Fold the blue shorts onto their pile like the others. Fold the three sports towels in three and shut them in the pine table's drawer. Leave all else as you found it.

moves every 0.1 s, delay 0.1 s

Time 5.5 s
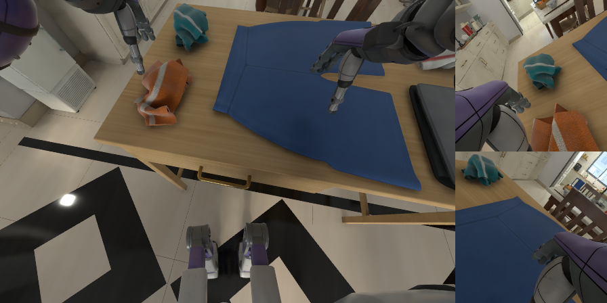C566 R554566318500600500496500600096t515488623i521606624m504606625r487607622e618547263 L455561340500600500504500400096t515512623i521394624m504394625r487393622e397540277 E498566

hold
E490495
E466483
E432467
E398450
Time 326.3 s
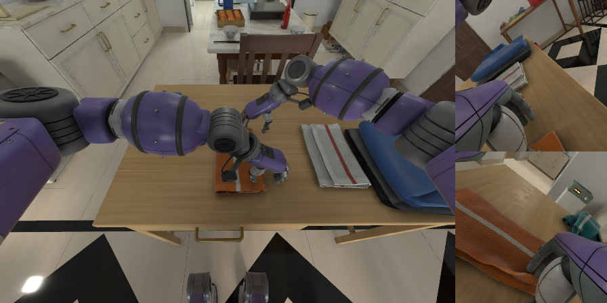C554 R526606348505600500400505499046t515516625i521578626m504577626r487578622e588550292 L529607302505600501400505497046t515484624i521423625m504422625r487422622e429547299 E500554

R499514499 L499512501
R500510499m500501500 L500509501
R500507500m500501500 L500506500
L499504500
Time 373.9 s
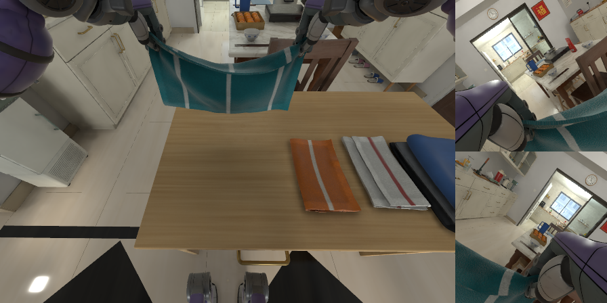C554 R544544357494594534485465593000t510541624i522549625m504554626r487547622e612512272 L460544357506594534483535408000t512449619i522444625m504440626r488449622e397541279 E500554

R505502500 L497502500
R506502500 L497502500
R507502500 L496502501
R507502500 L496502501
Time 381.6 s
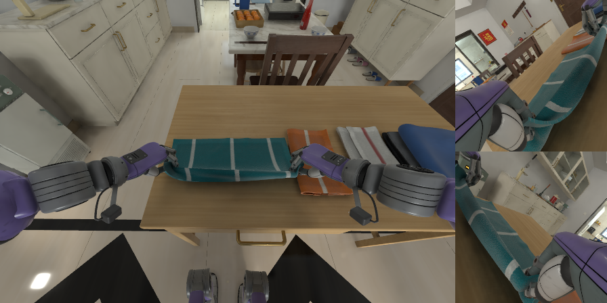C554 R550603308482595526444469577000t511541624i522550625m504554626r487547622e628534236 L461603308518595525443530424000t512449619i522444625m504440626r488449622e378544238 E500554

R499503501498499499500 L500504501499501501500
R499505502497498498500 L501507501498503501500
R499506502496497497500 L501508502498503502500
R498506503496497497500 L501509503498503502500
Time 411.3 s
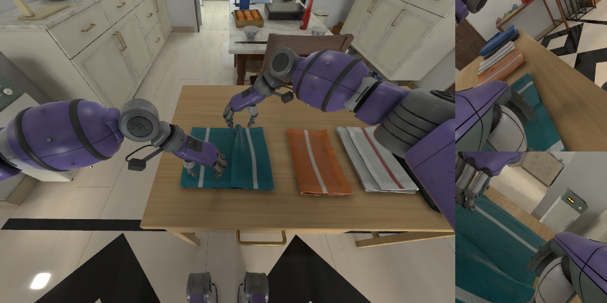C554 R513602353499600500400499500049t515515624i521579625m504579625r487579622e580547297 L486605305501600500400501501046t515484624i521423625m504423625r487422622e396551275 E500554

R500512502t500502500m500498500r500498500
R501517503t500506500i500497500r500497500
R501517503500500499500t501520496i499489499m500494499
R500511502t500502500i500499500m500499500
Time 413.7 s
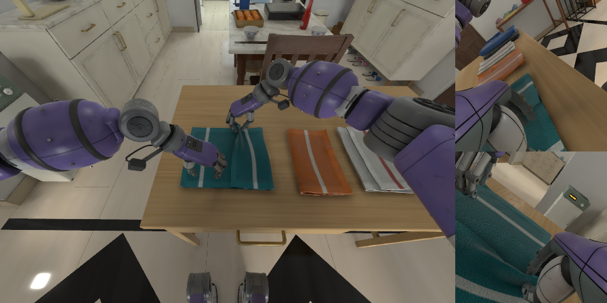C554 R513609354500600500400500501004t516542621i521560623m504562623r487562622e577551297 L486605305501600500400501501046t515484624i521423625m504423625r487422622e396551275 E500554

Rt504528484i499480492r500498500
Rm501493498r500497500
Rt505528483i499478491m501492497r500497500
Rt505529482i500477490m501491497r500497500
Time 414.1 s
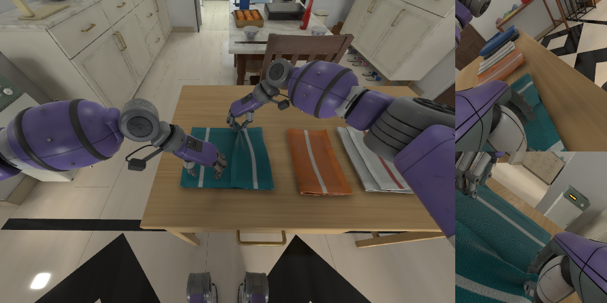C554 R513609354500600500400500501000t515546620i519561624m504559623r487560622e577551297 L486605305501600500400501501046t515484624i521423625m504423625r487422622e396551275 E500554

hold
Ri501476490
Rt504528483i493479491m500490496r500498500
hold
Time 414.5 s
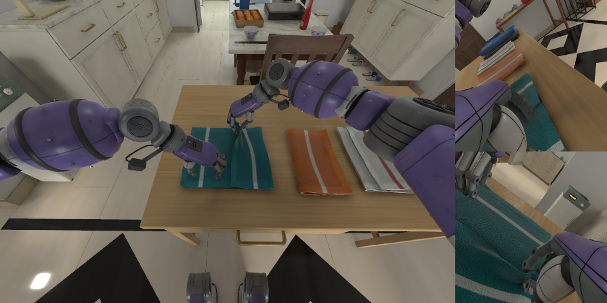C554 R513609354500600500400500501000t517547620i527558624m504558623r487557622e577551297 L486605305501600500400501501046t515484624i521423625m504423625r487422622e396551275 E500554

Rt506528483i499477490
Ri501476489m502490496
Rr500499500
Ri500475489
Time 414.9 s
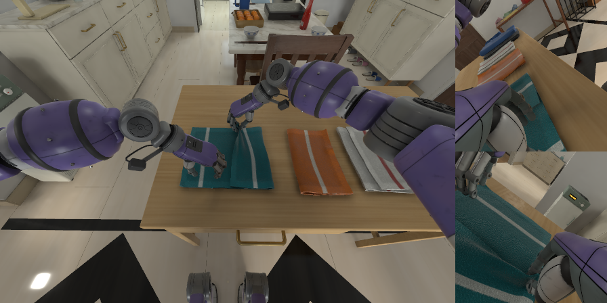C554 R513609354500600500400500501000t513548620i520560625m502559624r487556622e577551297 L486605305501600500400501501046t515484624i521423625m504423625r487422622e396551275 E500554

hold
Rt505529482m501489495
Rm501489495
Rr500499500
hold
Ri497474488m502488495
hold
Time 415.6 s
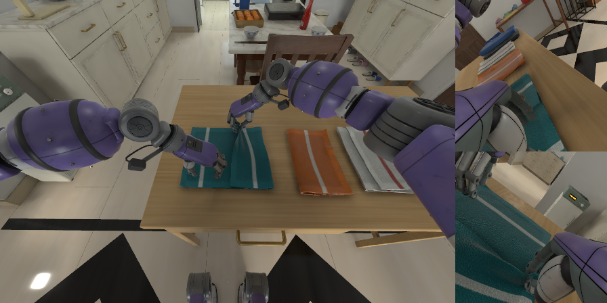C554 R513609354500600500400500501000t515548620i522560625m503559624r487554622e577551297 L486605305501600500400501501046t515484624i521423625m504423625r487422622e396551275 E500554

R500499500500500501500
R502495500500500504500
R504490500500500508500t505530481
R506487500500500512500
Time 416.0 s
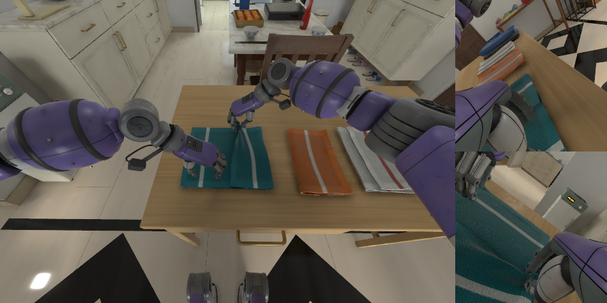C554 R513608354497600500400497501000t516548620i523560625m504558625r487554622e578551296 L486605305501600500400501501046t515484624i521423625m504423625r487422622e396551275 E500554

R505488500500500515500
R504493500500500516500r500499500
R503497501500500517500e506513492
R503500501500500517500m500488494
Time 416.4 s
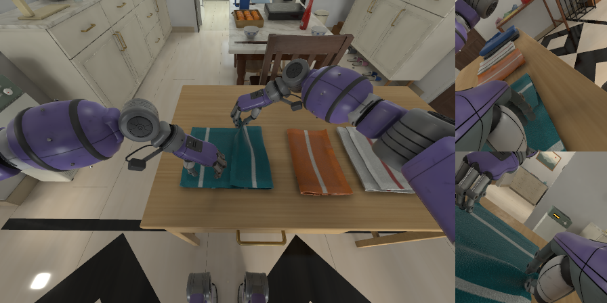C554 R514603354476597500403476501000t516548620i523560625m504558625r487553622e582554293 L486605305501600500400501501046t515484624i521423625m504423625r487422622e396551275 E500554

R503500500500500517500
R502501499500500517500
R502501500500500516500
R502502500500500516500
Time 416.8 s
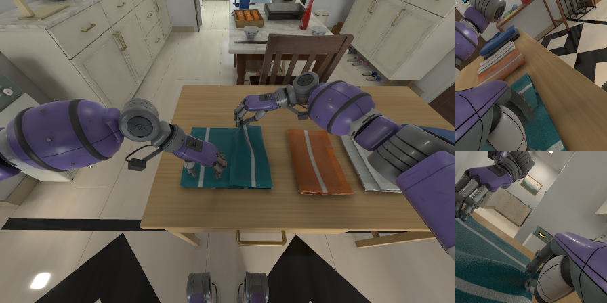C554 R515603354454589501411454501000t515548620i522560625m503558625r487553622e583561290 L486605305501600500400501501046t515484624i521423625m504423625r487422622e396551275 E500554

R502502500500500516500
R501502499500500513500
R500501500500500508500
R500500500500500504500i497473488
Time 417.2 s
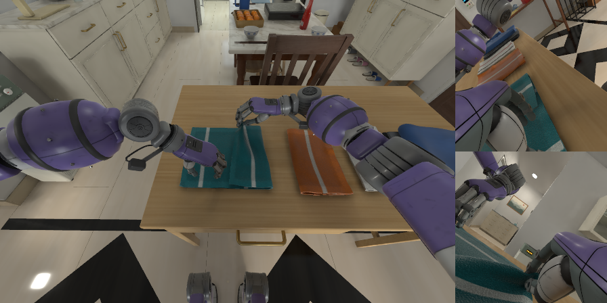C554 R515603354437578501422437501000t515549620i522560625m503558625r487553622e580567288 L486605305501600500400501501046t515484624i521423625m504423625r487422622e396551275 E500554

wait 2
Rm502487494
R499500500t505525486i497477490m502489495
R498499500500500499500t504521489i497479492m501491496
R497497500500500498500t502514494i497484494m500493497r500501500
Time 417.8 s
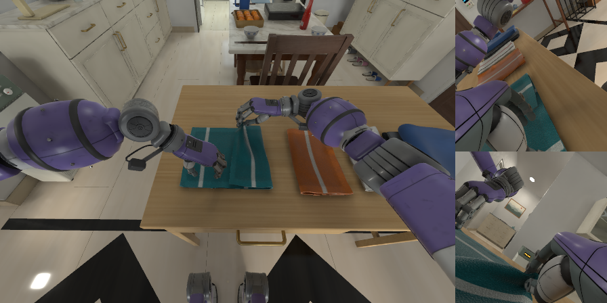C554 R515603354435576501424435501000t515548621i523560626m504558625r487553622e580568288 L486605305501600500400501501046t515484624i521423625m504423625r487422622e396551275 E500554

R497496500t501499500i498492497m500497499r500504500
R496496500500500498500t500485503i499501499m501504500r500509500
R496496500t501486503i499499499m501501500r500505500
R496496501500500498500t501481503i499504499m501506500r500508500
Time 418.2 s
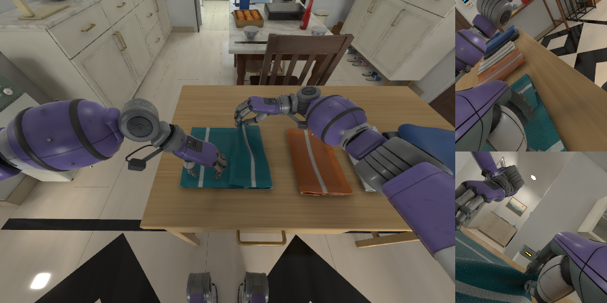C554 R513602354437578501422437501000t515544622i522561626m503559625r487557621e580567288 L486605305501600500400501501046t515484624i521423625m504423625r487422622e396551275 E500554

R497496500t500490502i500502500m500502500r500503500
R496495500500499498500t500491500i500507500m500507500r500508500
R496496500t500499500i500502500m500502500r500503500e502494503
R496496500500500498500t500495500i500507500m500507500r500507500
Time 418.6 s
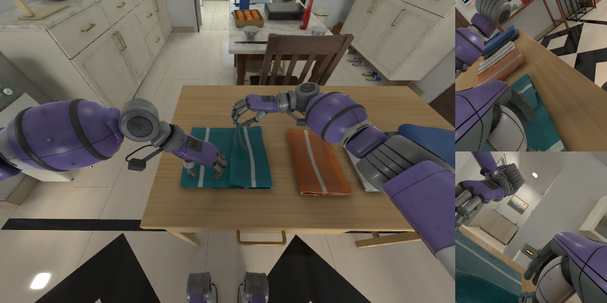C554 R512601354439579501421439501020t515528625i521563625m504563625r487563622e581566288 L486605305501600500400501501046t515484624i521423625m504423625r487422622e396551275 E500554

R497497500t500499500i500502500m500502500r500502500
R497496500500500499500t500495500i500507500m500506500r500506500
R497498500500500499500m500504500
hold
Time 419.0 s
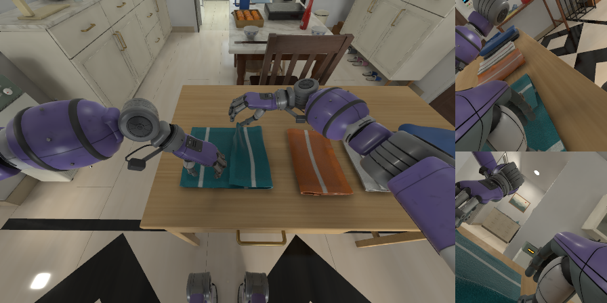C554 R510599354441581500419441500029t515524624i521569625m504569625r487569622e581564289 L486604305501600500400501501046t515484624i521423625m504423625r487422622e396551275 E500554

hold
hold
hold
R500501500500500496500
R500502500500500493500t500499500m500501500r500501500
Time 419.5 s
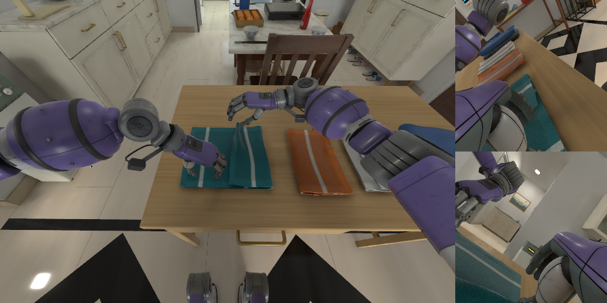C554 R510598354441581500419441500036t515522624i521573625m504572625r487573622e581564289 L486604305501600500400501501046t515484624i521423625m504423625r487422622e396551275 E500554

R499502500500500489500
R499503500500500485500i500501500
R500504500500500483500t500499500
R501504500500500484500m500501500r500501500
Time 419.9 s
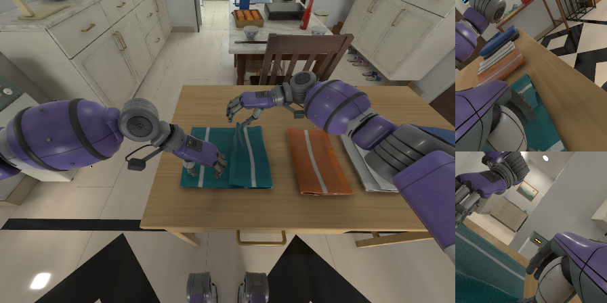C554 R510600354454589500411454501037t515521624i521573625m504573625r487574622e582560291 L486604305501600500400501501046t515484624i521423625m504423625r487422622e396551275 E500554

R502504500500500484500
R502505500500500484500t500499500
R502505500500500484500
R503506500500500485500
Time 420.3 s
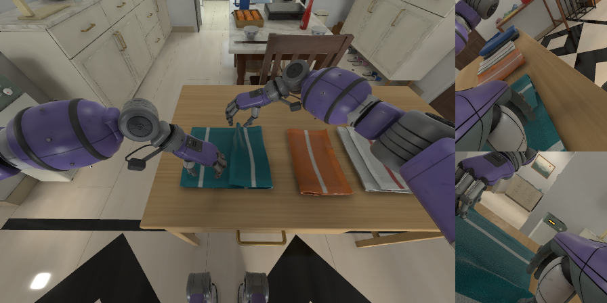C554 R512602354475597500403475501039t515520624i521574625m504574625r487574622e582555293 L486604305501600500400501501046t515484624i521423625m504423625r487422622e396551275 E500554

R504505500500500487500e495486507
R506506500500500489500
R508505500500500491500
R509505500500500494500
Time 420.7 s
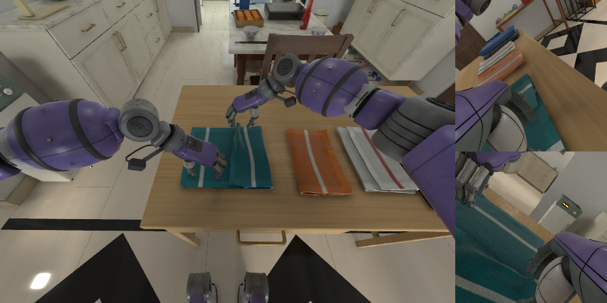C554 R514604354492600500400492501039t515520624i521574625m504574625r487574622e580550296 L486604305501600500400501501046t515484624i521423625m504423625r487422622e396551275 E500554

R509503500500500497500
R510502500
R510503500
R510504500
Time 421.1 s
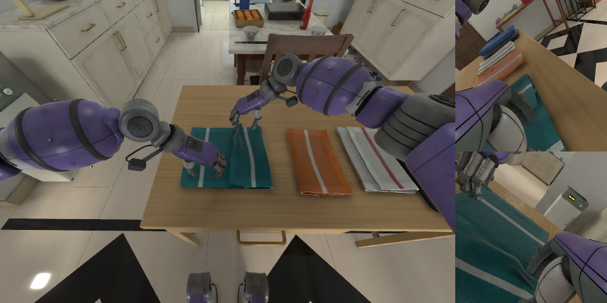C554 R518606354500600500400500501039t515520624i521574625m504574625r487574622e581549296 L486605305501600500400501501046t515484624i521423625m504423625r487422622e396551275 E500554

R509506500
R508506500
R506506500
R504505500
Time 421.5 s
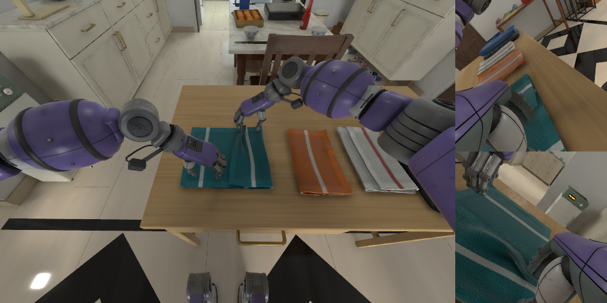C554 R522608354500600500400500501039t515520624i521574625m504574625r487574622e582550295 L486605305501600500400501501046t515484624i521423625m504423625r487422622e396551275 E500554

hold
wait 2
Rt500499500r500501500
R501502500500500501500i500501501
R501503501500500503500
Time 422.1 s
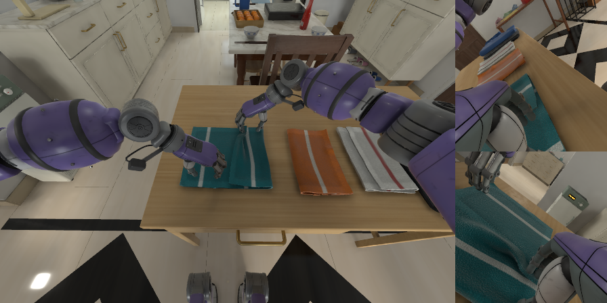C554 R523609354499600500400499501040t515520624i521574625m504575625r487575622e583551294 L486605305501600500400501501046t515484624i521423625m504423625r487422622e396551275 E500554

R501503501499500504500t500497500i500503500m500503500r500502500
Rt501500500i500501500m500501500r501500500
R499502500t500495500i500506500m500505500r500504500
R497501500t500499500i500503500m500502500r500501500
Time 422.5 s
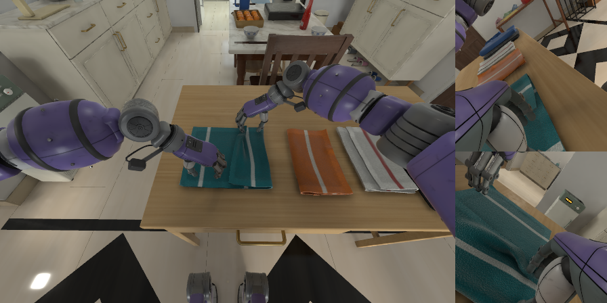C554 R523610354495600499400495501042t515518624i521575625m504576625r487576622e583552294 L486605305501600500400501501046t515484624i521423625m504423625r487422622e396551275 E500554

R496502500t500493500i500509500m500508500r500506500
R496502500500500499500t500497500i500504500m500504500r500501500
R496501500t500491500i500508500m500509500r500505500
R496500500500500499500t500495500i500503499m500504500r500501500
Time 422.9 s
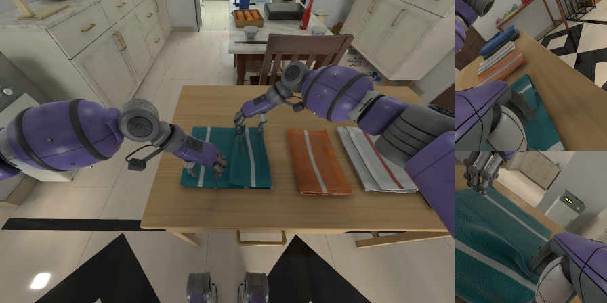C554 R522610354495600499400495501052t515514624i521582626m504581625r488580622e582552294 L486605305501600500400501501046t515484624i521423625m504423625r487422622e396551275 E500554

R496501500500500499500t500490499i500508499m500508500r500506500
R496501500500500499500t501493499i500500499m500501500r500503500
R497501500500500499500t501490499i500503500m500503500r500507500
R497501500500500499500i500499501m500499500r500504500
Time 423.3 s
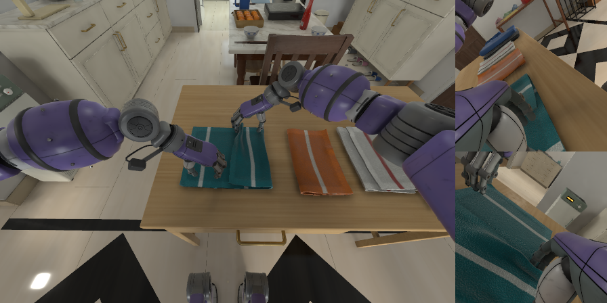C554 R520610354497600499400497501067t515506624i521588625m504588625r487585622e581552295 L486605305501600500400501501046t515484624i521423625m504423625r487422622e396551275 E500554

R497502500500500499500t500492500i500503501m500503500r500506500
R497502500500500498500t500496500i500501500m500501500r500502500
R497502500t500494500i500504500m500505500r500505500
R497502500t500498500i500502500m500502500r500502500
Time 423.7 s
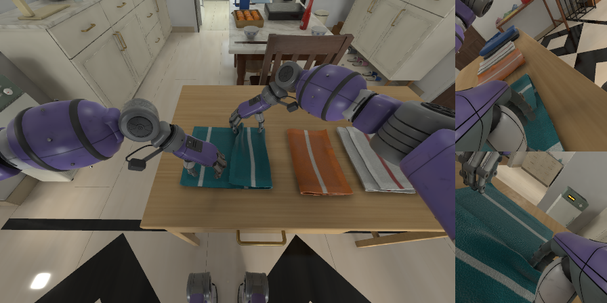C554 R519611354499600499400499501076t515498624i521589626m504589625r487590622e580552295 L486605305501600500400501501046t515484624i521423625m504423625r487422622e396551275 E500554

R498502500500500499500t499497500i500504500m500504500r500504500
R499501500
R499501500t499499500
Rt499500500m500502500
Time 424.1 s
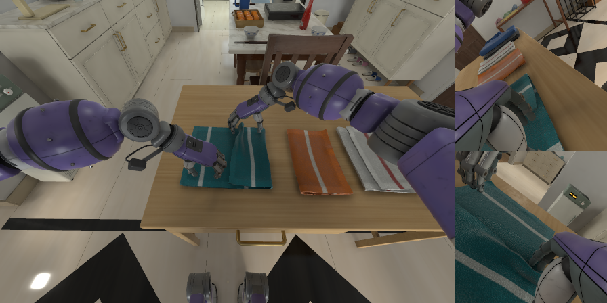C554 R518611354501600499400501501082t515496624i521593625m504592625r487594622e579551296 L486605305501600500400501501046t515484624i521423625m504423625r487422622e396551275 E500554

Rt499501500
Rt499502501
hold
R500498500t500504501m500501501r500499500 L499499504500499501500t500501500i500498500m500498500r500499500
R500493500t500508501i500496501m500498501r500495500 L497496508i500499500m500499500r500500499
R499487500501499501500t501522501i500488501m500493500r500493500 L494494514499498501500t500503500i500497500m500497500r500497500
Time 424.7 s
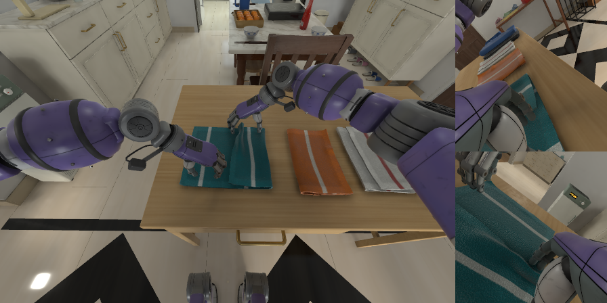C554 R518611354501600499400501501082t515497625i521593625m504594625r487594622e579551296 L486604306500600500400500501046t515484624i521423625m504422625r487422622e396551275 E500554

R499483500t502537497i499479500m500488499 L493494519499496500500t500501500i500499500m501500500r500499500
R500483501t503544491i499475497m500486498r500496500 L493495522500495499500t500504500i500497500m500497500r500496500
R501486501t499487499i500508499m500503500r500503500 L494497522500494497500
R500492500r500503500 L497499515
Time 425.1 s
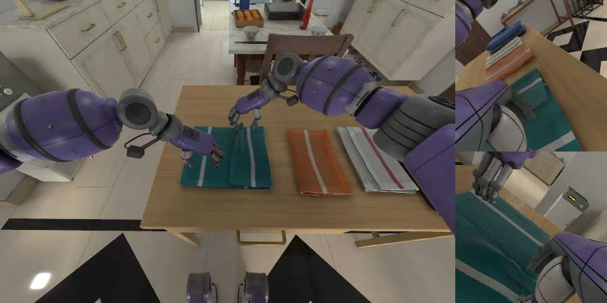C554 R518605354500600500400500500031t517532623i520573625m504582625r487588622e581549296 L483602313500600499400500496050t514486624i521420625m504421625r487420622e397550276 E500554

L499500506
hold
hold
R500499500t500500499i500499500m500499500r500499500 L500500505500499499500i500499500m500499500
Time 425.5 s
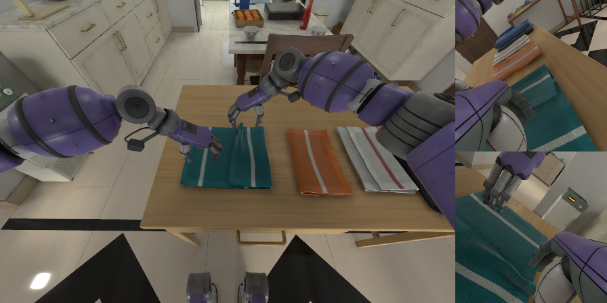C554 R518603354500600500400500500070t515505625i521590625m504590625r487590622e581548296 L483602316503600499400502493055t514488624i521419625m504418625r487417621e397550276 E500554

R500497501t500502500i500498500m500498500r500498500 L499500512500497498500t501502500i500497500m500498500r500498500
R500495502t500507500i500496500 L499500519499495496500
R500494502t500502500i500498500m500498500 L498500523499494495500m500498500r500498500
R500494501t500505500i500498500r500498500 L498499524499494495500t500502500i500498500m500498500r500498500
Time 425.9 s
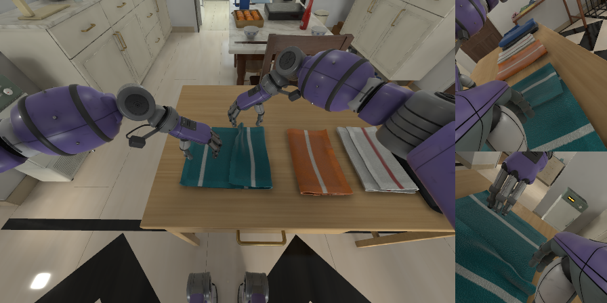C554 R518602355500600500400500500067t515506624i521588625m504588625r487589622e581548296 L483602320505600499401505489058t515490624i521417625m504417625r487416621e397551276 E500554

R500493501t500499500m500498500r500498500 L498500524500493495500t500502500m500497500r500498500
R500493502 L498500525500493495500t500502500i500498500r500498500
R500494502t500499500i500499500m500498500r500498500 L498500525500493495500t500502500i500498500m500498500r500498500
R500494502i500499500 L499499525500493495500t500502500i500498500m500498500r500498500
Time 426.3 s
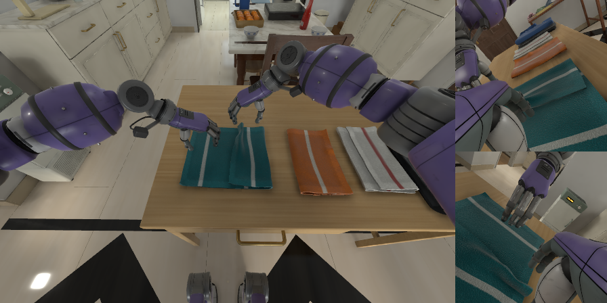C554 R518599355500600500400500500063t515508624i521586625m504587625r487587622e581547296 L482602330513599499403512480062t515492624i521415625m504414625r487414621e399553277 E500554

R500494502500501500500m501500500 L499499524500494495500t500503500i500498500r500498500
R500495501t500505500i500497500m500499500r500499500 L498500519500495496500t500502500
R500496501t500501500i500499500 L499500513500496497500e503500503
L499500507e501498502
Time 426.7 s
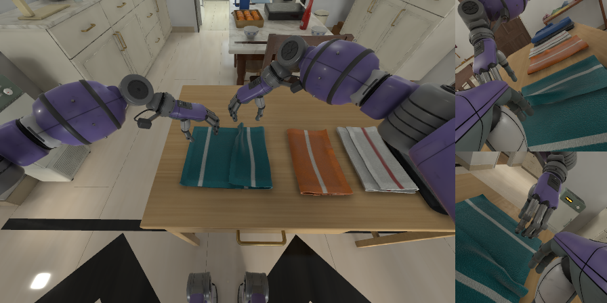C554 R518597356500600500400500501061t515509624i521585625m504586625r487586622e581546297 L482601340519598500406519472067t515494624i521412625m504412625r487412621e402555279 E500554

hold
L500500500500500500500
hold
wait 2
R499503500t500502500i500498500m500499500r500499500 L502500500502502498500m500499500r500499500
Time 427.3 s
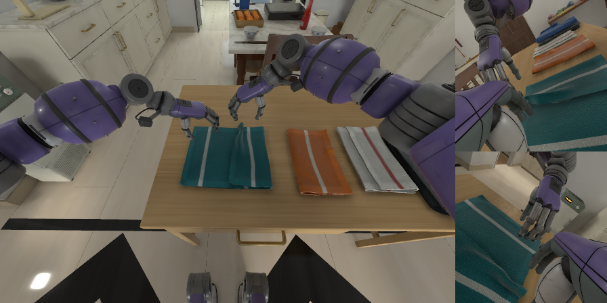C554 R518596356500600500400500501060t515510624i521584625m504585625r487585622e580545297 L482601342521598500407520470067t515494624i521412625m504412625r487412621e402555280 E500554

R498505501t500509500i500495500m500497500r500496500 L505499499504503495500t500501500i500499500m500498500
R496507502t500501500i500499500m500499500 L508498498506505493500
R495509503t501513499i500492500m500495500r500495500 L510497498508506492500t500502500i500498500m500498500r500498500
R496510503t500501500i500498500m500498500r500498500 L512497498509507491500
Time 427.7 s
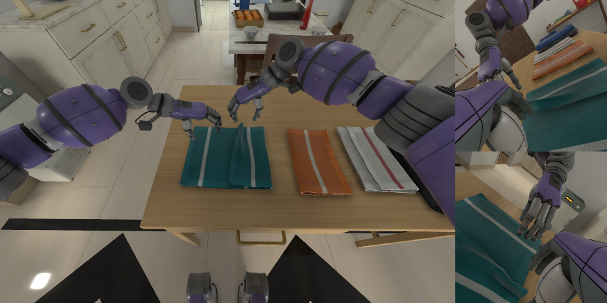C554 R517598357500600500400500501053t515514624i521581625m504583625r487582622e579546297 L484601341528596505407528476069t515495624i521412625m504411625r487411621e402557279 E500554

R496510502t500504500i500497500r500496500 L512498497509508490500t500502500i500498500
R498509502499500500500t501515497i500490499m500493499 L512499497509508490500
R498509501t500501500i500497500m500495500r500496500 L512500498509507490500t500502500i500498500m500499500r500499500
R499509500m500495500 L511501498509507490500
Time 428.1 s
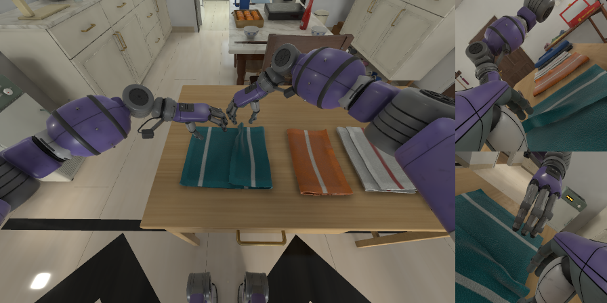C554 R516602358500600499400500501035t516525623i521573625m504578625r488578622e576548298 L490599341541590513410543490072t515497624i522410625m504410625r487409621e404562276 E500554

R500509500t499493501i500502500r500497500 L512502498509507490500t500502500m500498500r500498500
R500508500m500498500 L512502498509507491500
R500508500t500501500i500498500m500498500r500497500 L512502498509507491500i499499500m500498500r500498500
R500509500t500506500i500497500 L511503498509508491500t500501500
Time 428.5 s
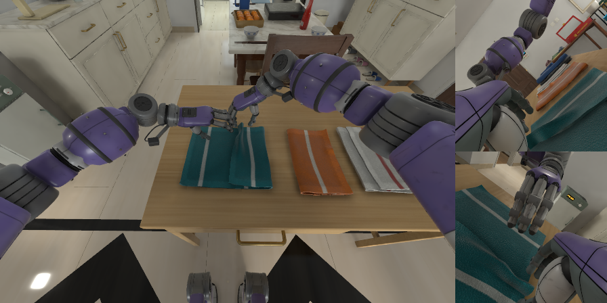C554 R515605357500600499400500501039t515520624i521574625m504575625r488575622e575550298 L494600340553583519416554503075t515498624i522408625m504408625r487408621e407570275 E500554

R500508500t500501500i500499500m500498500 L511504498508507490500t500501500i500498500
R500506500t500505500i500498500 L509504498507506492500i500499500
R500504500t500498500i500501500 L507503499505504495500
hold
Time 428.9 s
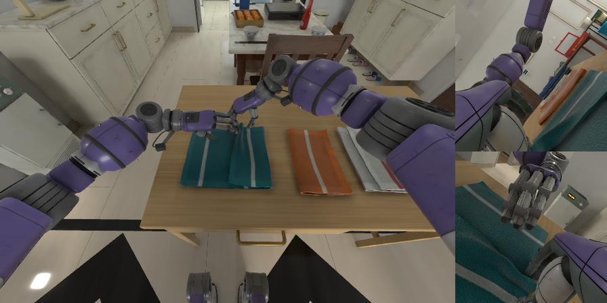C554 R515609357500600499400500501033t515524624i521571625m504572625r488573622e575551297 L499601339566572522425563519077t515499624i521407625m504407625r487407621e413576274 E500554

Ri500501500
L500500500500500500500
hold
Rt500502500i500498500m500497500r500497500
Rt500504500i500496500m500495500r500495500
Rt500504500i500496500r500495500
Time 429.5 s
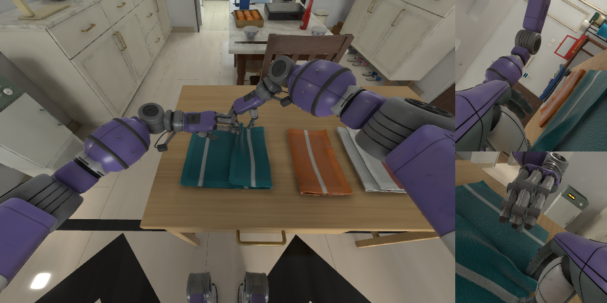C554 R515609357500600499400500501034t515522624i521571625m504571625r488571622e574552297 L500601339567571523426564521077t515500624i521407625m504407625r487407621e414577274 E500554

Rt500504500i500496500m500495500r500494500
Rt500504500i500496500m500495500r500494500
Ri500496500m500495500r500494500
Rt500503500i500496500m500495500r500494500
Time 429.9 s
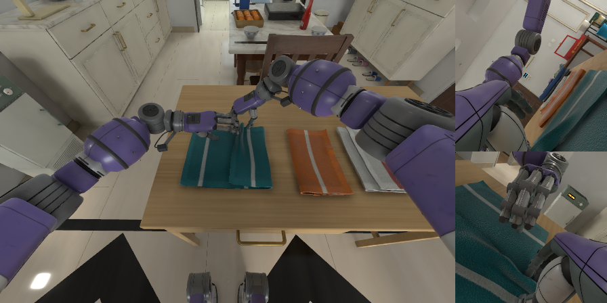C554 R515609357500600499400500501023t515527624i521566625m504564625r488564622e574552297 L500601339567571522426564521077t515500624i521407625m504407625r487407621e414577274 E500554

Rt500504500i500496500m500495500r500494500
Ri500496500m500495500r500494500
Rt500504500i500496500m500495500r500494500
Rt500504500i500495500m500495500r500494500
